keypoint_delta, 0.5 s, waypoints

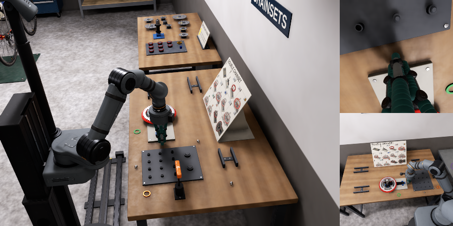R -93 1048 1275, 0 100 0, -82 0 -58, 12. Base. Camera 1070, -3 57 82, 100 5 0

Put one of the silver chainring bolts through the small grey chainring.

R497471506496500499506500501 B500500500
